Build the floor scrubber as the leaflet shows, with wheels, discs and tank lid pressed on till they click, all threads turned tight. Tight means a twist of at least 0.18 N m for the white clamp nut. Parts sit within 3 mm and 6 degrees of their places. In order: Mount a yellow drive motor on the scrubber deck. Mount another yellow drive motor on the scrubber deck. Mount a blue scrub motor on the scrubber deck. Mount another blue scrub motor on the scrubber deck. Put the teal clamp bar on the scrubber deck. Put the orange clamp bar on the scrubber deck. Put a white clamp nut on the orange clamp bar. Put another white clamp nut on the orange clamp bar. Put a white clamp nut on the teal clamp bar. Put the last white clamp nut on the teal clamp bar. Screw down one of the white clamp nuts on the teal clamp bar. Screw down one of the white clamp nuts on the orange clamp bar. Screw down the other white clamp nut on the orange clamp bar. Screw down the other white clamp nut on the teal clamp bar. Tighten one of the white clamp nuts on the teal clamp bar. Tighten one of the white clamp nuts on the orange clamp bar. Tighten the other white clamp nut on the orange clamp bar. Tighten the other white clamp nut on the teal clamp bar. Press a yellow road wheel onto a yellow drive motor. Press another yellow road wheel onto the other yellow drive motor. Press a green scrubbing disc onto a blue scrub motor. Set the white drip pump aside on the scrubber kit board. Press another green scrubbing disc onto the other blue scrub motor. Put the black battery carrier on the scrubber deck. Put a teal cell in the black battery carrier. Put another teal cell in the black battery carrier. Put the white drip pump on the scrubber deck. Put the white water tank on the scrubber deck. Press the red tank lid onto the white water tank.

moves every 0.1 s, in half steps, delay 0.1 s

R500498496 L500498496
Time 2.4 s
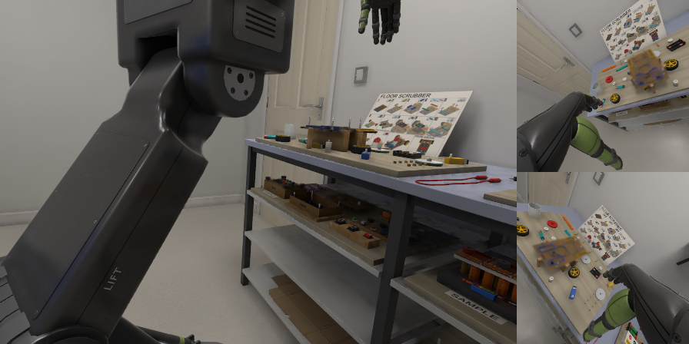C512 R569447454500600500566500575096t515488623i521606624m504606625r487607622l472604602e592425374 L487452515501600500434501425096t515512623i521394624m504394625r487393622l472396602e409449500

B501503498
B504510493
R498498501 L498498501 B508519486
L496500506 B513529480
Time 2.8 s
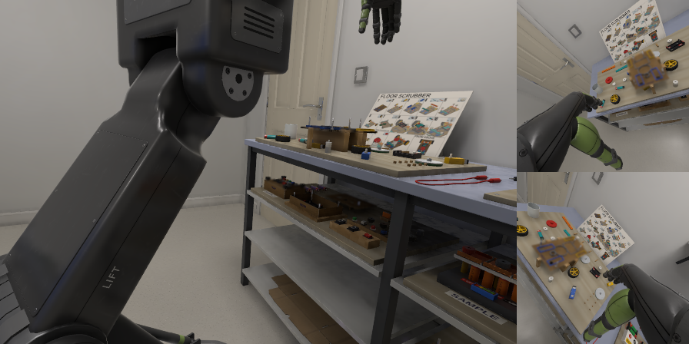C512 R569447454500600501567500575096t515488623i521606624m504606625r487607622l472604602e591425374 L488451516500600501433501426096t515512623i521394624m504394625r487393622l472396602e409449502

B516537474
B520545469
B522550464
B524554462
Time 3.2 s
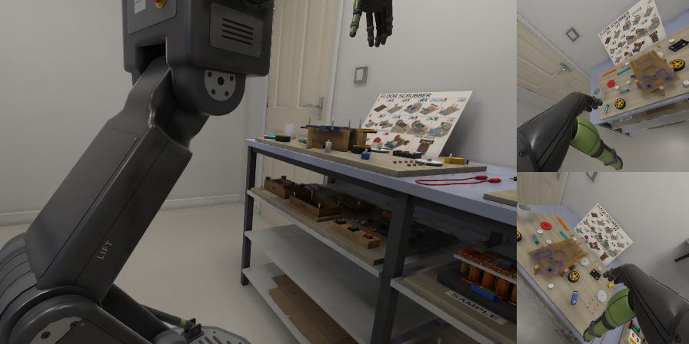C512 R567447464500600500573500569096t515488623i521606624m504606625r487607622l472604602e583425381 L491452533501600500427501432096t515512623i521394624m504394625r487393622l472396602e412449522

B525556460
B526557460
R500498496 B526557459
B524553462
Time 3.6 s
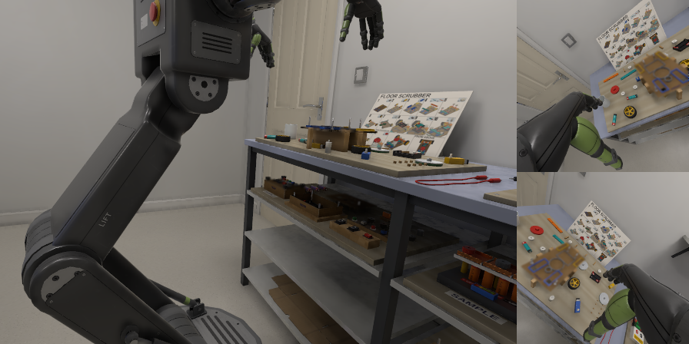C512 R565447477500600500580500559096t515488623i521606624m504606625r487607622l472604602e572425391 L499452554501600500419501441096t515512623i521394624m504394625r487393622l472396602e419449552

B522549465
B520544469
B516537473
B512529479
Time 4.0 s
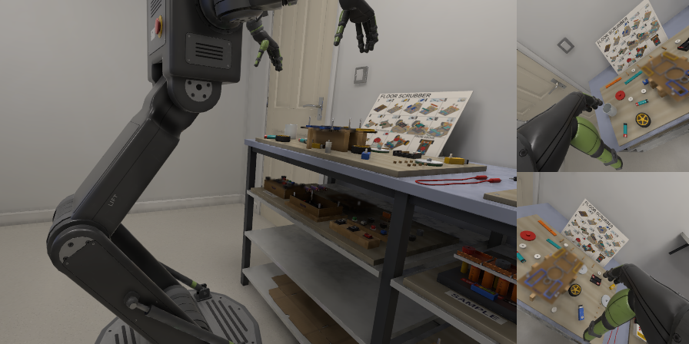C512 R566447488500600500586500551096t515488623i521606624m504606625r487607622l472604602e563425402 L508452571501600500414501450096t515512623i521394624m504394625r487393622l472396602e428449578

B508519486
B504510493
hold
hold
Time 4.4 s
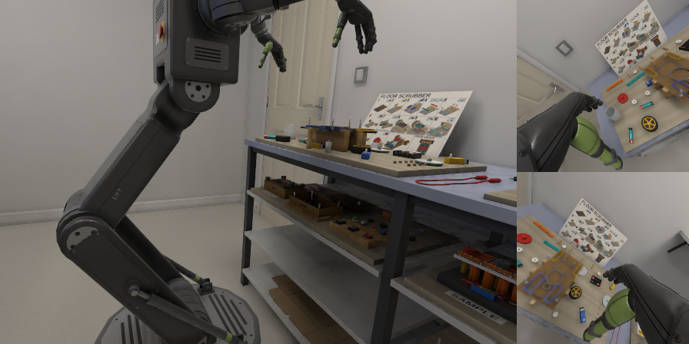C512 R566447491500600500588500548096t515488623i521606624m504606625r487607622l472604602e560425406 L511452577501600500412501453096t515512623i521394624m504394625r487393622l472396602e433449589

hold
hold
hold
hold
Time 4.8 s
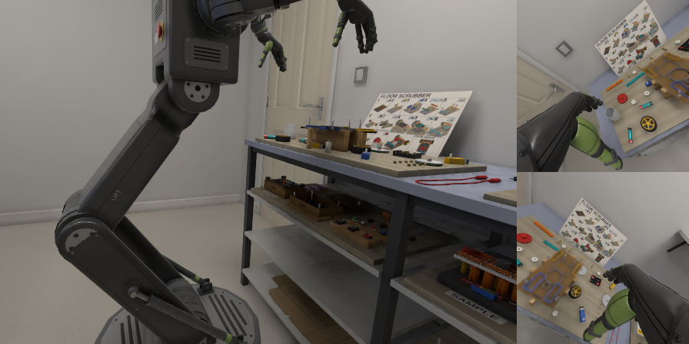C512 R566447490500600500588500548096t515488623i521606624m504606625r487607622l472604602e560425407 L511451576501600500412501453096t515512623i521394624m504394625r487393622l472396602e433449589

hold
hold
hold
Lm500502500
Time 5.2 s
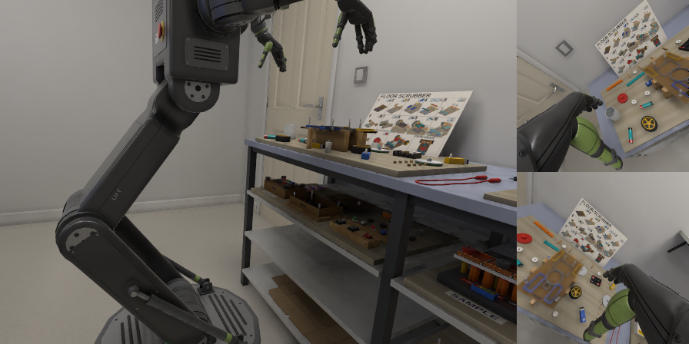C512 R566447491500600500588500548096t515488623i521606624m504606625r487607622l472604602e560425407 L511452576501600500412501453096t515512623i521394624m504394625r487393622l472396602e433449589

L499498498i498500500m500519499r500511501l500502501
Li496500500m500544485r500542494l502524507
Li495500500m501554462r502563467l506554496
Lm502540457r503550448l507560468
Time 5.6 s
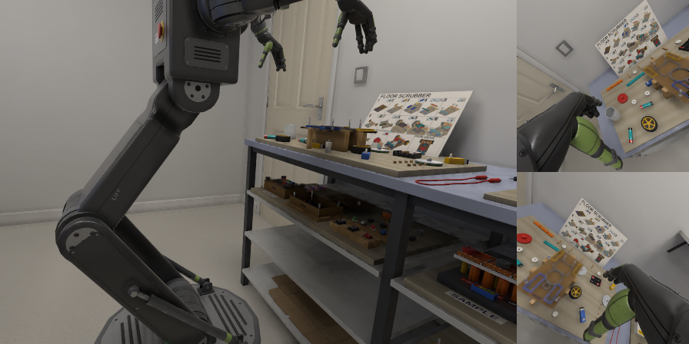C512 R566447491500600500588500548096t515488623i521606624m504606625r487607622l472604602e560425407 L511452577501600500412501453085t515512623i518395624m504429617r487424620l473412608e433449589

Li498500500m502517470l505537455
Lm501504488l501510465
Lm500501494l500500486
Lt500499500i500501500m500500495r500499495l500499494
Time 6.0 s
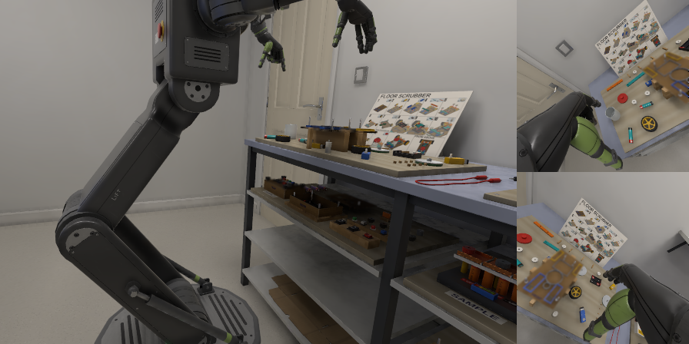C512 R566447491500600500588500548096t515488623i521606624m504606625r487607622l472604602e560425407 L511452576501600500412501453071t515512623i515395624m506456579r490461571l478462564e433449589

L515512494497500499500t500488501i500511501
L537534489491500495500t500485501i500513501
L561558486486502493500t500485501i500515501
L576572484481502490500t500487500i500514500
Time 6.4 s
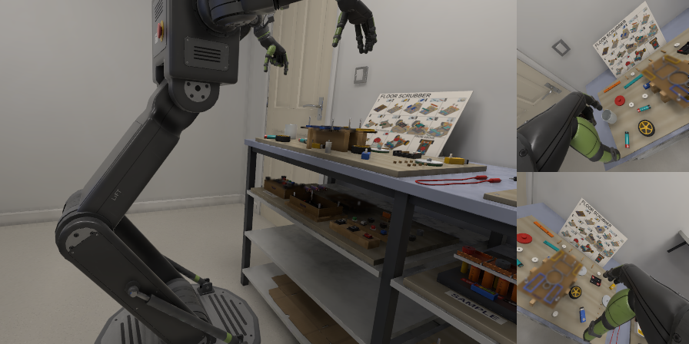C512 R566447491500600500588500548096t515488623i521606624m504606625r487607622l472604602e560425407 L517457575503600496412501453053t515499624i515407625m506456574r490460566l479461560e434451589

L586580482480502489500t500486500i500513500
L588584482480502489500t500487500i500512500
L585584481480502489500t500489500i500511500
L585582481480500489500t500492500i500505500
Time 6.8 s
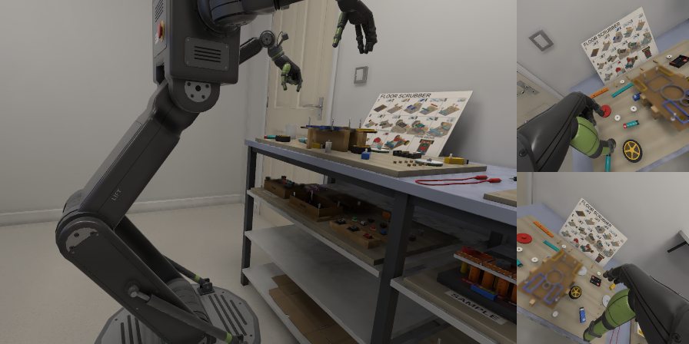C512 R566447491500600500588500548096t515488623i521606624m504606625r487607622l472604602e560425407 L535474571509598481411499455028t515483624i515424625m506457574r490460566l479461560e441461587

L587582480480500487500t500499500i500504500
L588582482480502487500t500498500
L586584482480502489500t500495499i500506499
L586584482480502489500t501481495i502519495m500500497r500500497l500500498
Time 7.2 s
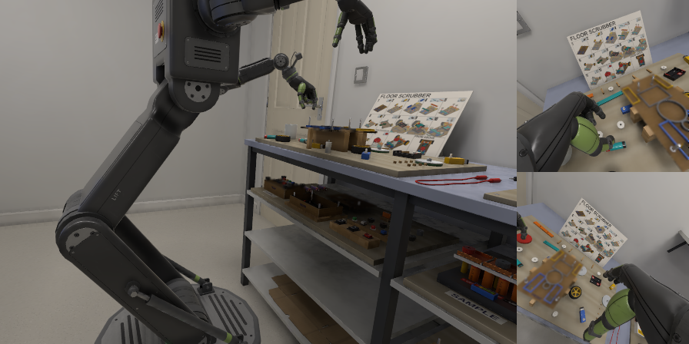C512 R566447491500600500588500548096t515488623i521606624m504606625r487607622l472604602e560424407 L555492567516592465410499456021t515479624i516429625m506457574r490460566l479461560e451472582

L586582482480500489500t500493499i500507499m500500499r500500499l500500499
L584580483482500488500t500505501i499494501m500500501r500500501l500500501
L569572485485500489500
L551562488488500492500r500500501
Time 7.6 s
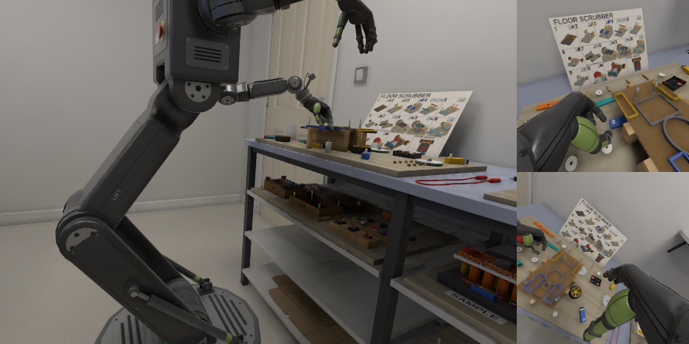C512 R566447491500600500588500548096t515488623i521606624m504606625r487607622l472604602e560424407 L573510563522585452409499458012t515473624i516434624m506457573r490460566l478461559e463481572

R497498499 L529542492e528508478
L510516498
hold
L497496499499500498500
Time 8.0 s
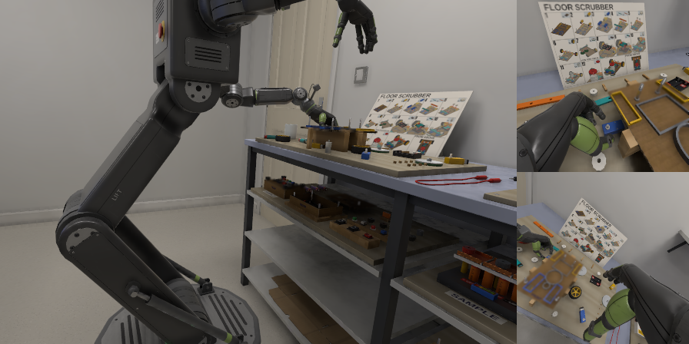C512 R566447490500600500588500548096t515488623i521606624m504606625r487607622l472604602e560424407 L579518562524582448409500458018t515477624i515430625m506457574r490460566l478461560e469484567

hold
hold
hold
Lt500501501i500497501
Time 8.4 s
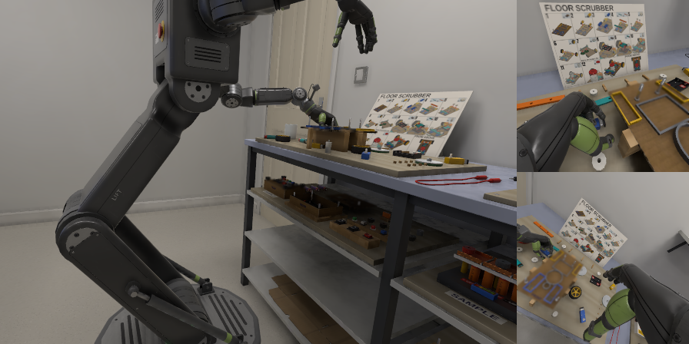C512 R566447491500600500588500548096t515488623i521606624m504606625r487607622l472604602e560424407 L579518562524582448409500458018t515477624i515430625m506457574r490460566l478461560e469484567

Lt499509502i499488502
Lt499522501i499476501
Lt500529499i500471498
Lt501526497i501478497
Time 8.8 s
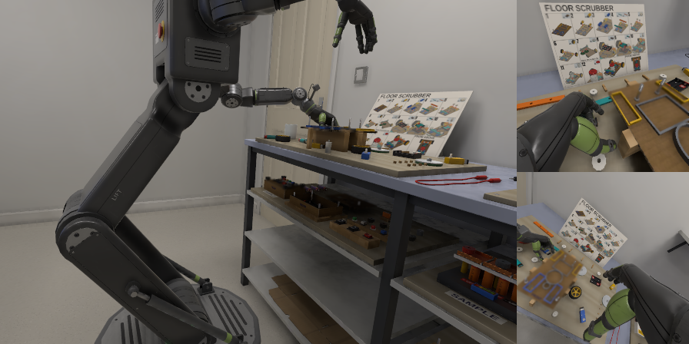C512 R566447491500600500588500548096t515488623i521606624m504606625r487607622l472604602e560425407 L579518562524582448409500458043t514492626i514411627m506457574r490460566l478461560e469484567

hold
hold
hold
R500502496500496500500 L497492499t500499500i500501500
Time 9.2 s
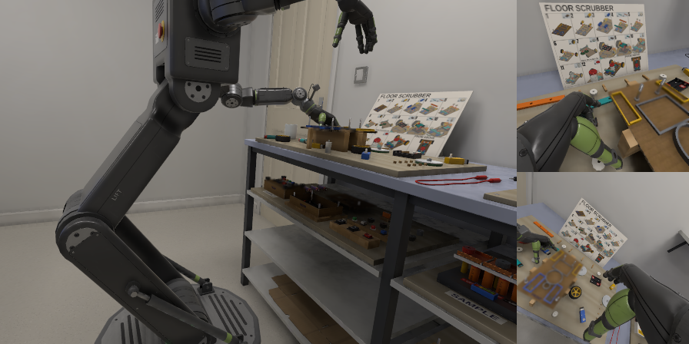C512 R566447491500600500588500548096t515488623i521606624m504606625r487607622l472604602e560425407 L579518562524582448409500458071t515512623i515395624m506457574r490460566l478461560e469484567

R515524479500482500500 L498464501t500489501i500511501
R532550457500464500500 L499434498t500485501i500512501
R548570437500448500500 L500408485506500504500t500486499i500515495
R557582427503440501500 L502400467516498508500t500489492i500514487
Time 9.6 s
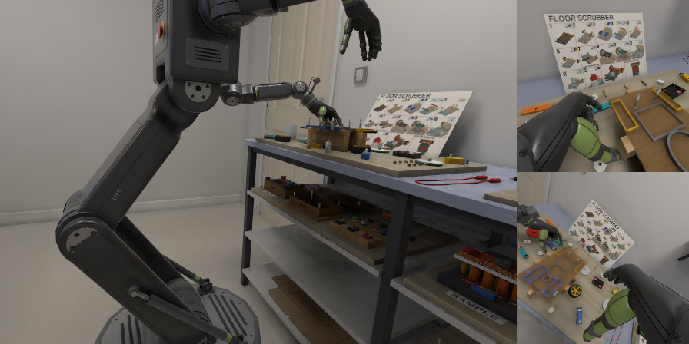C512 R571454485500600500577500563096t515488623i521606624m504606625r487607622l472604602e560430399 L579509562524582448409500458053t515500624i515407625m506457574r490460566l478461560e469482569

R560586424503436501500 L503418434530498516500t500487484i500513483
R558584429502438499500 L502450404544498523500t500490485i501510488
R547566444501450497500 L502476393549498525500t501489490i502510495
R534548460499464498500 L504494397549496525500t501489496i501510499
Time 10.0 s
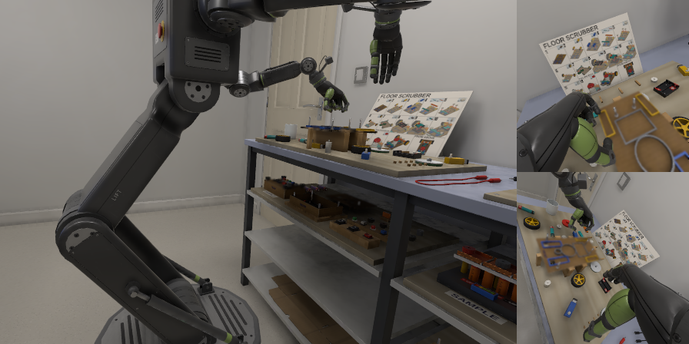C512 R584473470499600501542500591096t515488623i521606624m504606625r487607622l472604602e554445378 L579495547514595472410500456029t516484609i516424608m506457574r490460566l478461560e477473569

R516524481499480498500 L500520416543496521500t501489498i501511500
R502506495 L499540438532498515500t501491499i500505500
L495552467516500508500i501504500e521508472
L495548489t500501500i501504499l501500499
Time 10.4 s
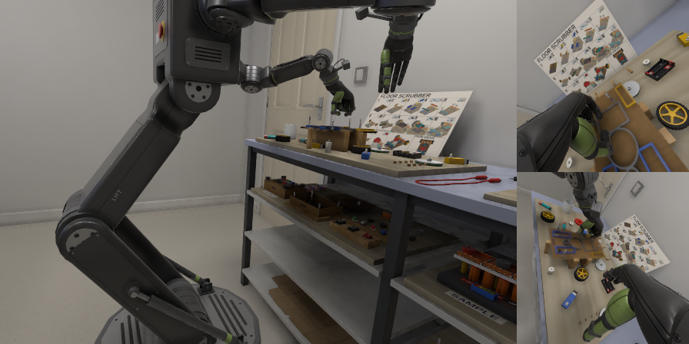C512 R587478465500600501530499595096t515488623i521606624m504606625r487607622l472604602e552448374 L579501531501600499411501454011t517472606i517435608m506457574r490460566l478461560e490469558

L496528502t500495497i502513494m500500498r500500498l501500498
L498508501t500499500i499500500m500500501r499500500l501500500
L497500499500500500500t501493498i501504499m500500499r500500499l500500499
Lt500501502i499494503m500500501r500500501l500500501
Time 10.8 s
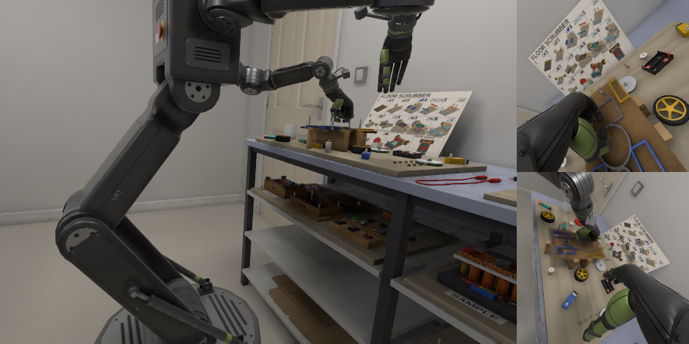C512 R587477466500600500530500595096t515488623i521606624m504606625r487607622l472604602e552448375 L579506531500600500411500454004t517468605i519441606m506457574r490460566l479461559e490471557

Li499496502
hold
R494496502 L496496502
R493496503500498500500e500494500 L494496502
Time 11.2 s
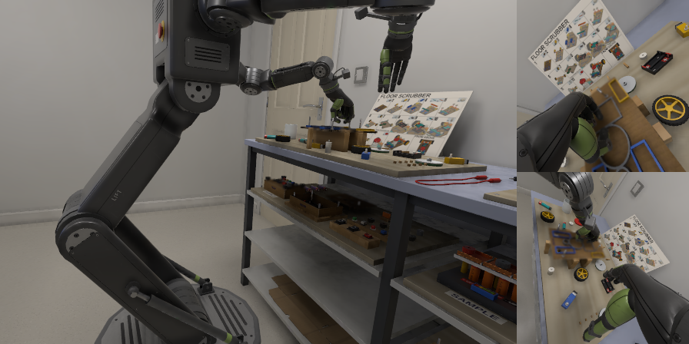C512 R587477466500600500531500595096t515488623i521606624m504606625r487607622l472604602e552448374 L579506531500600500411500454007t517469606i518437608m506457574r490460566l479461560e490471556

hold
hold
hold
hold
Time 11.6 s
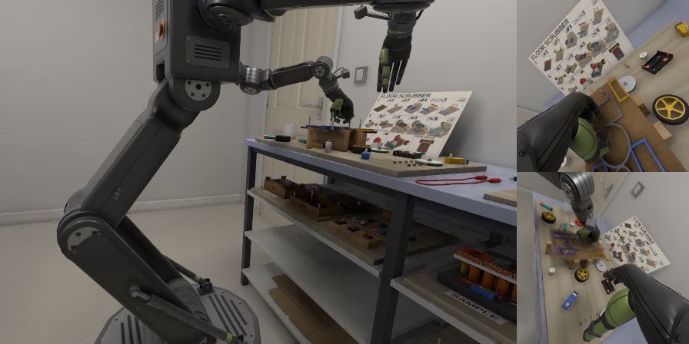C512 R587477466500600500530500596096t515488623i521606624m504606625r487607622l472604602e552447374 L579506531500600500411500454007t517469607i518437608m506457574r490460566l479461560e490470557

hold
L498502501
L498508501
L497510499
L499508498499500498500
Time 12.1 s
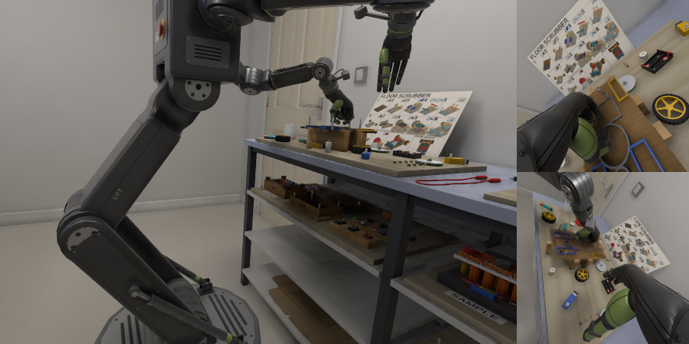C512 R587477466500600500530500595096t515488623i521606624m504606625r487607622l472604602e552447374 L579508531500600500411500454007t517469607i518437608m506457574r490460566l479461560e490471556

L499508498
L498508501
L498508501
L496510502
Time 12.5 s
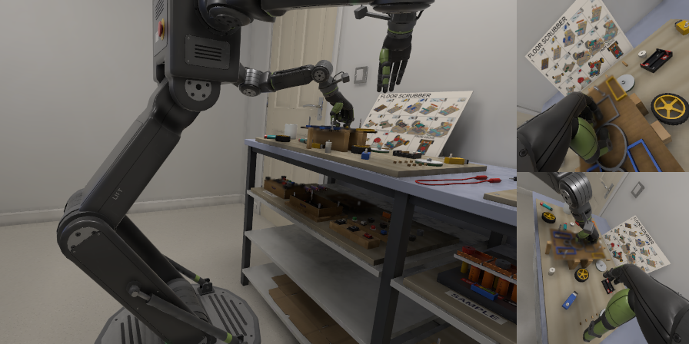C512 R587477466500600500530500595096t515488623i521606624m504606625r487607622l472604602e552447374 L579510530501600500411501454007t517469607i518437608m506457574r490460566l479461560e489472556

L496510500
L498506501
L498502501
L498498501
hold
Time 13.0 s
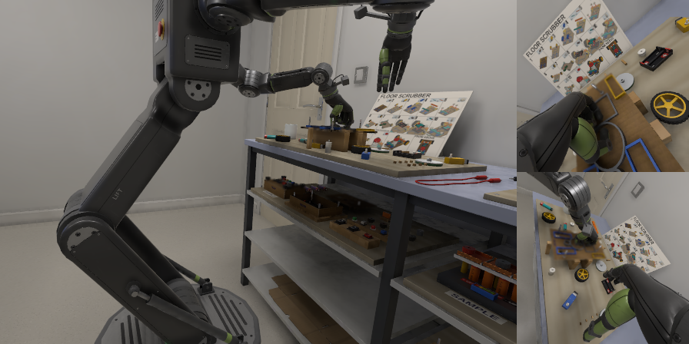C512 R587477466500600500530500596096t515488623i521606624m504606625r487607622l472604602e552447374 L579512530501600500411501454007t517469607i518437607m506457574r490460566l479461560e489473556

Li500499501
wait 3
Lt500498500i500502500
L496498500t500495500i500505500
hold
Li500505500
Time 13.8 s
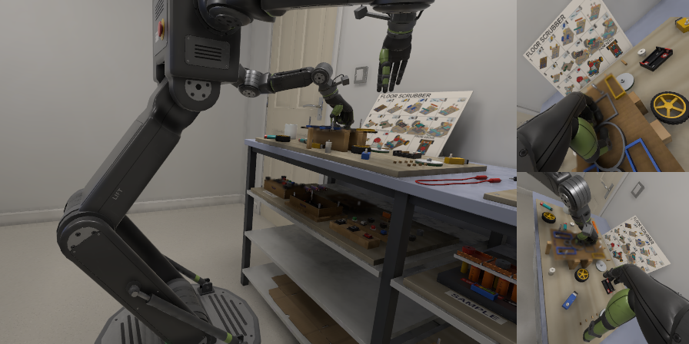C512 R587477466500600500530500596096t515488623i521606624m504606625r487607622l472604602e552447374 L579512530501600500411501454004t517467607i518439608m506457574r490460566l479461560e489473556

Li500505500
Lt500499500i500505500
Lt500503500i500501500
Lt501500498i501501498m500500499r500500499l500500499
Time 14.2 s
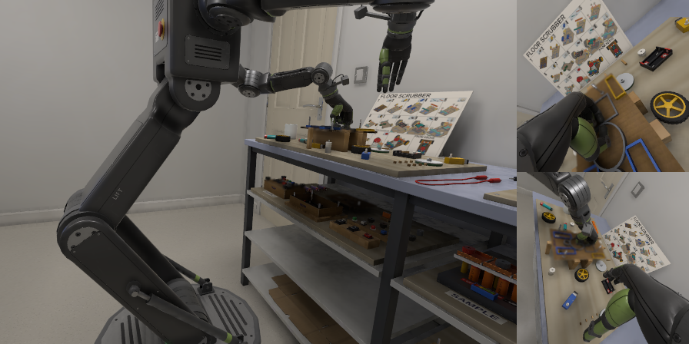C512 R587477466500600500530500596096t515488623i521606624m504606625r487607622l472604602e552447374 L579511530501600500411501454000t517465607i519444608m506457574r490460566l479461560e489473556

Lt501497497i501503497m500500497r500500497l500500497
Li501504497l501500497
Lt500496499i500505498m500500497r500500497
Lm500500497r500500497l501499497
L496498500i501505498m500500497r500500497
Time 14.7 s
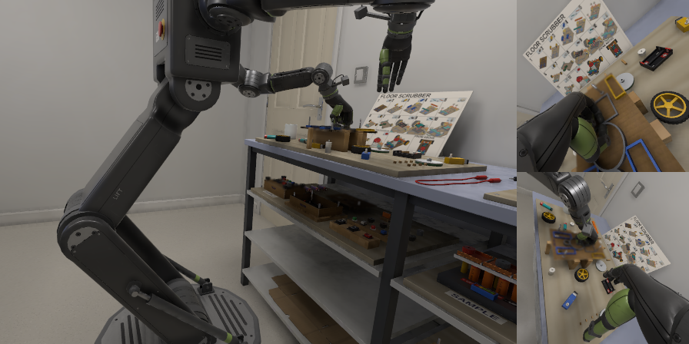C512 R587477466500600500530500595096t515488623i521606624m504606625r487607622l472604602e552447374 L579512531501600500411501454000t518463605i519445607m506457570r490460563l479461557e489473556

Li501506498m500500497r500500497l500500498
L496500502m500500497r500500497l500500498
Lt501497499m500500497l500500498
L496502500m500500497r500499498l500499498
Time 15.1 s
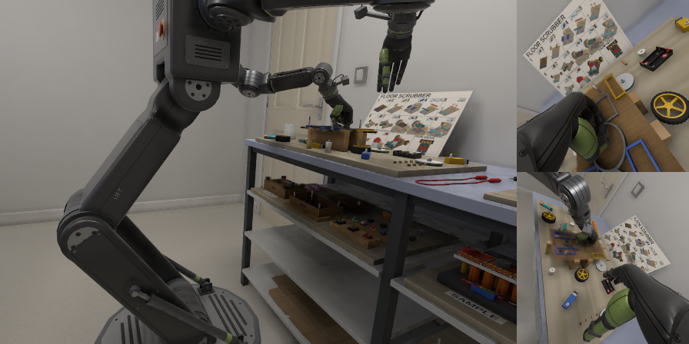C512 R587477466500600500530500595096t515488623i521606624m504606625r487607622l472604602e552447374 L579512531501600500411501454000t518463605i519445608m507457566r490460559l479460553e489473556

hold
Lm500499498r500499499l500499499
Lr499499499l500499499
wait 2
L496500502r500498499
L498498501
L498492501
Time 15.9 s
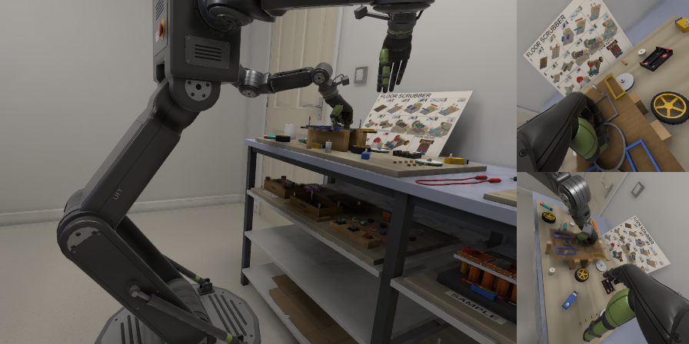C512 R587477466500600500530500596096t515488623i521606624m504606625r487607622l472604602e552447374 L579512531501600500411501454000t518463605i519446608m507456563r490458557l478458551e489473556

L498482501
L498472501t500495498i501506497m500499500
L498468501
L498476501
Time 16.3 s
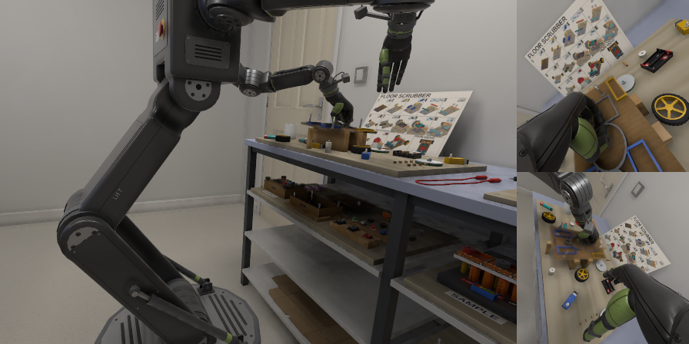C512 R587477466500600500530500596096t515488623i521606624m504606625r487607622l472604602e552447374 L580509531501600500411501454000t518463606i519446608m507455563r490457556l478458551e490472556

L498486501
hold
hold
L518498512500502496500
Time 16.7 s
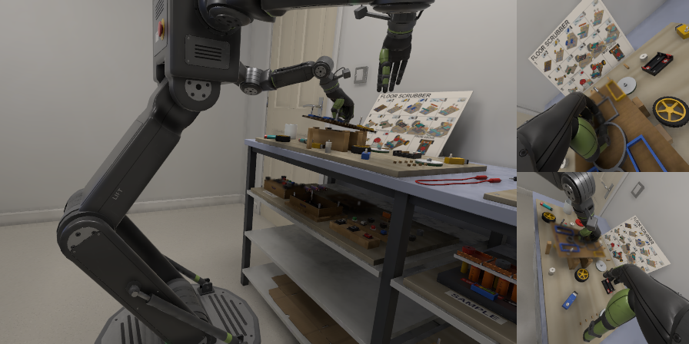C512 R587477466500600500530500596096t515488623i521606624m504606625r487607622l472604602e552447374 L580506531501600500411501454000t518463606i519446608m507455563r490457556l478458551e490471556

L538498524503504490500
L550496532503504486500t501492496i501504498
L560498541505504485500t501487493
L566502546505502485500i500500501
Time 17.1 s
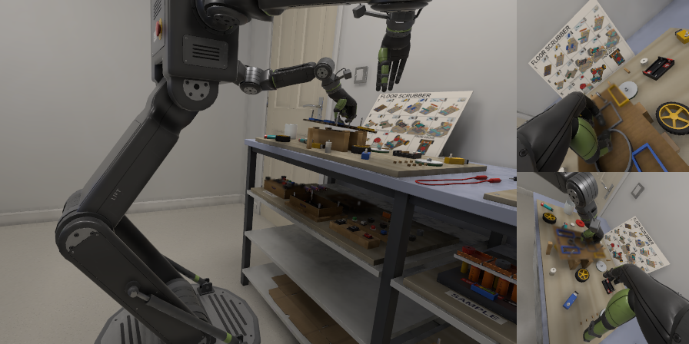C512 R585476465501600501530499596096t515488623i521606624m504606625r487607622l472604602e552447374 L584506532505600500410505457006t518474613i520451605m507455563r490457556l478458551e491470555

L553502541t500480488
L533502528t500477486i500499500
L507506506500500500500t500475485i500500499 B500500500
Lt500474485i500501499
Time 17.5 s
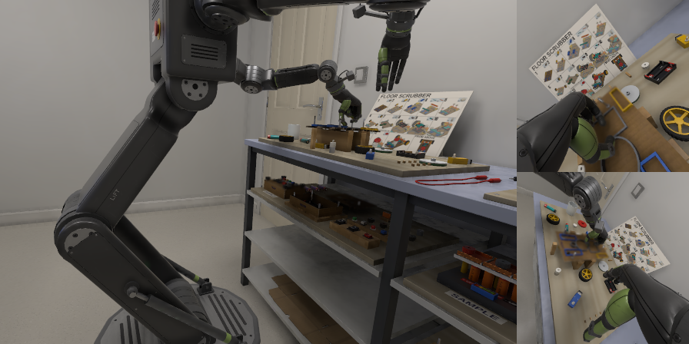C512 R586477466500600501530499596096t515488623i521606624m504606625r487607622l472604602e552447375 L589506535509600501409509459014t518482617i520452606m507455563r490457556l478458551e493470553

hold
hold
hold
L506498510
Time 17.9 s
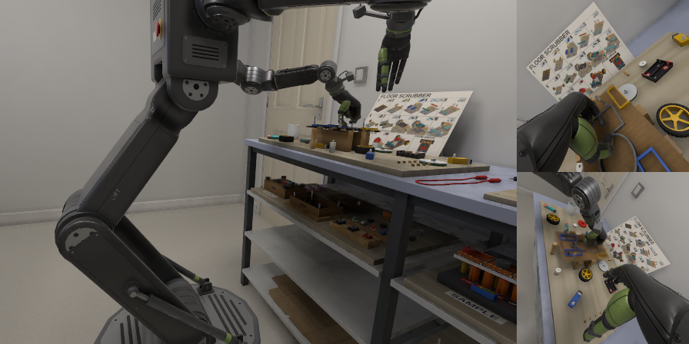C512 R586477466500600501530499596096t515488623i521606624m504606625r487607622l472604602e552447375 L588507533508600500409507459009t517478614i520452605m507455563r490457556l478458551e492470553

L499498507
L493498503
L489496500
L482496499500498500500
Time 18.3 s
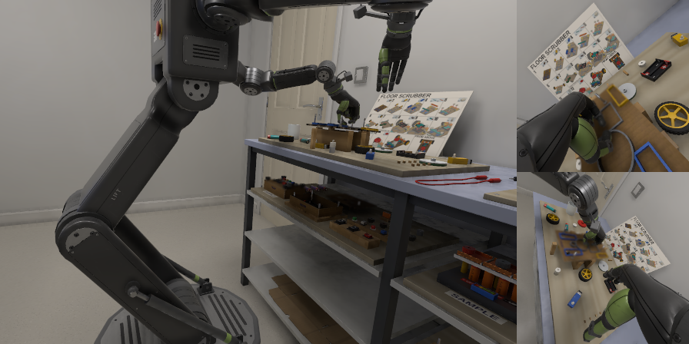C512 R586477466500600501530499596096t515488623i521606624m504606625r487607622l472604602e552447375 L587507533509600501409508459003t518472611i520452605m507455563r490457556l478458551e491471554

L475496497501496502500
L471496499500494504500t501491495
L469496498499494509500t500495498i500501500m500500499r500499499l500499499
L470498499499494509500t500498500i500500501m500501501r500500501l500500501
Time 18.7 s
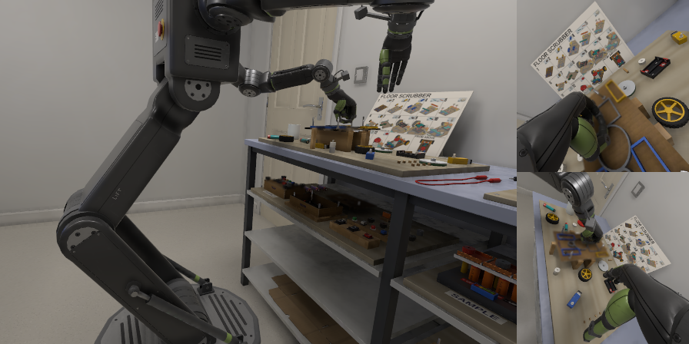C512 R587477466500600500530500596096t515488623i521606624m504606625r487607622l472604602e552447374 L583506532507600501410507457000t518462606i520450606m507455563r490457556l478458551e489472556

L474498500499494509500m500501503r500501502l501501502
L483500500t500497499m500501504r500502503l501502503
Li500501500r500501503
L496498502m500500502l500500502
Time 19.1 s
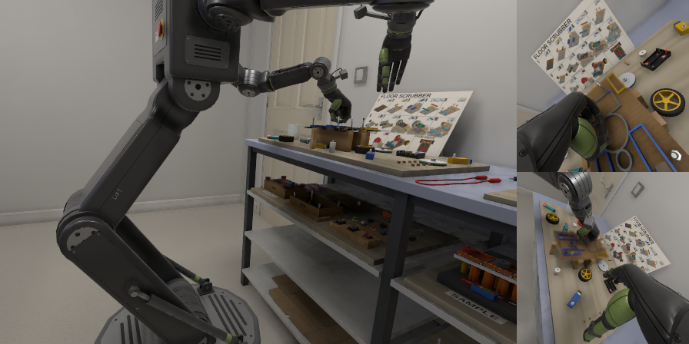C512 R586477466500600500530500595096t515488623i521606624m504606625r487607622l472604602e552447374 L578506532501600501412502453000t517462607i520450607m507456565r490458558l479459553e488472557

Ll500500501
hold
L493500499m500500501
L490504497498500501500
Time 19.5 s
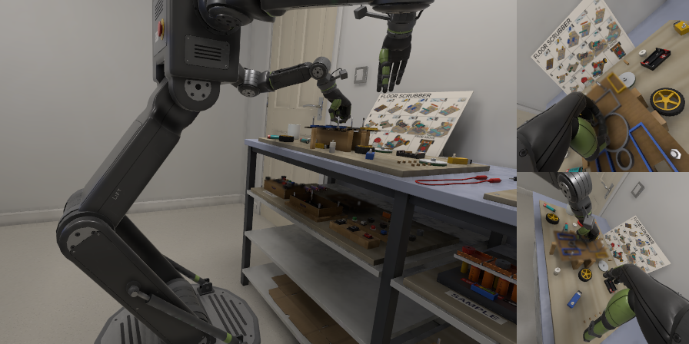C512 R587477466500600500530500596096t515488623i521606624m504606625r487607622l472604602e552447374 L577506532501600501412502453000t517461607i519450607m507456567r490458560l478460554e488472557

L488506498
L489504500
L489506500
L487506499499502503500
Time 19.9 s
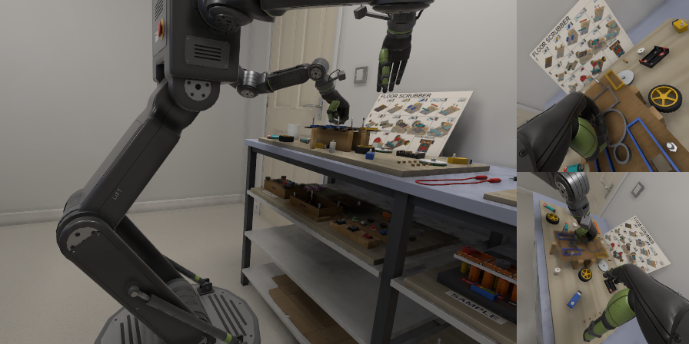C512 R586477466500600500530500596096t515488623i521606624m504606625r487607622l472604602e552447374 L576508531501600500412501453000t517461607i519450607m507456568r490458560l478460554e487473557

L487506501
L491506504500500500500
L491506506
L492502507
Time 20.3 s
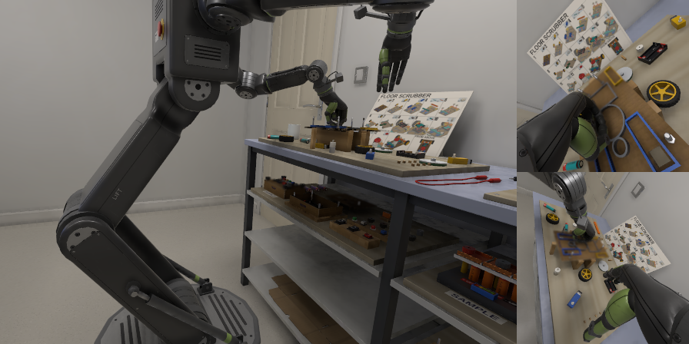C512 R586477466500600500530500596096t515488623i521606624m504606625r487607622l472604602e552447374 L574510532500600500411500454000t517461607i519450607m507456568r490458560l478460554e486475558

L493498509t501497498r500500501l501500501
L492498512t501495498i501503499m500500499r500500499l501500499e495494509
L491500515t501494497m500500498r500500498l500499498
L498498501i501504498m500500497
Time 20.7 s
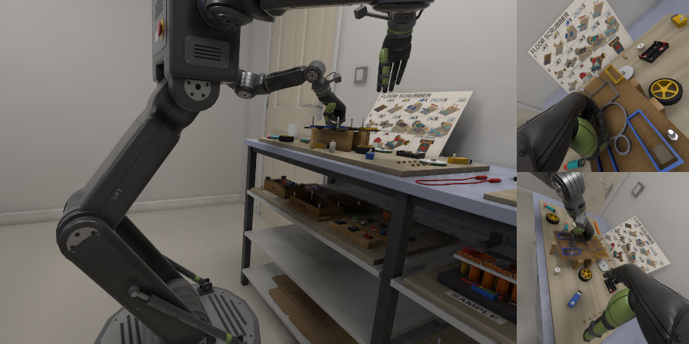C512 R586477466500600501530499595096t515488623i521606624m504606625r487607622l472604602e552447374 L573510533500600500411500454000t517461607i520450607m507456567r490458560l479460554e484475560

L500500496t501494497i500504498m500500497r500499497l500499498
hold
Lt501494497m500499498
Ll500500499
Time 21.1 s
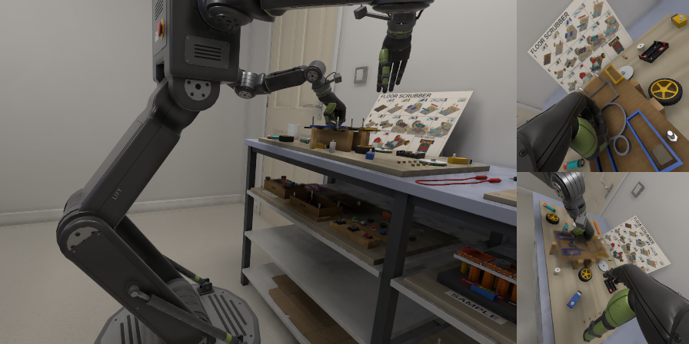C512 R587477466500600500530500596096t515488623i521606624m504606625r487607622l472604602e552447374 L573510533500600500411500454000t517461606i520450607m507456564r490457557l478458552e485474559

hold
Lt501496498i501502499
L497498503t500497498i500501499m500500501r500500501l501500501
L495498504m500501503r500501502l501501502
L493500505
